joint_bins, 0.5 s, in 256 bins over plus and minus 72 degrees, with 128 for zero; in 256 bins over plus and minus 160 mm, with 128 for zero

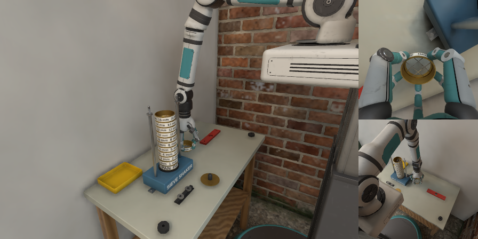R joints -5 71 96 -1 13 7, 534 45 59, 0 -1 -100, 100 0 0, 72, tips 0 -44 146, 42 -13 146, 26 36 146, -26 36 146, -42 -14 146. Torso joints 890. Base. Camera 20 763 543, 56 -74 -37, -81 -59 -4

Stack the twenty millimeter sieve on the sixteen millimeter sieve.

128 125 130 131 129 123 93 128 128 128 128 128 128 128 128 128 128 128 128 128 128 128 128 128 128 128
